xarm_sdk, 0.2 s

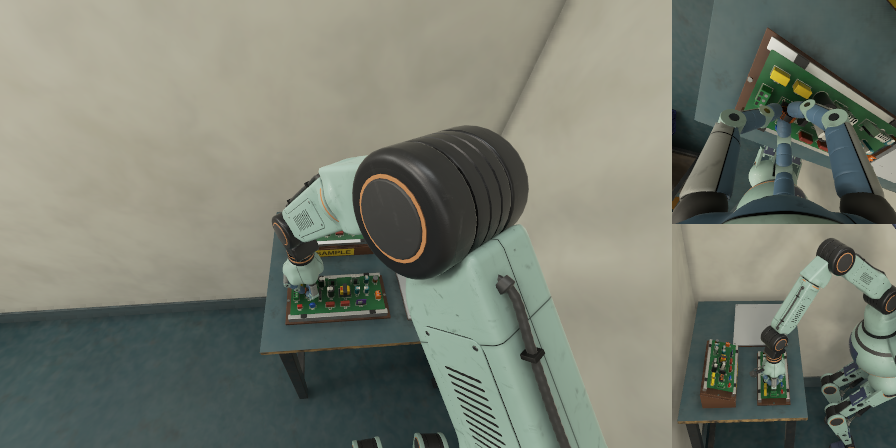R 420 256 49, 1 0 -100, 0 -100 0, 8, tips 0 -11 145, 12 6 146, -10 6 146. Base. Camera 55 204 685, 68 -5 -73, -7 -100 0
arm.set_servo_cartesian([420.1, 256.0, 49.1, -179.9, -0.3, -0.1])
arm.set_gripper_position(49)
arm.move_thumb(0.0, -11.0, 145.4)
arm.move_index(11.9, 6.4, 145.7)
arm.move_middle(-10.1, 6.1, 146.2)
base.move(0.0, 0.0, 0.0)

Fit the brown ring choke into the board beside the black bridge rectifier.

arm.set_servo_cartesian([419.1, 256.2, 47.1, -179.4, -0.3, -0.1])
arm.set_gripper_position(0)
arm.move_thumb(0.0, -5.4, 142.5)
arm.move_index(1.0, 2.1, 140.5)
arm.move_middle(0.3, 1.9, 140.9)
base.move(-0.1, 0.1, 0.0)
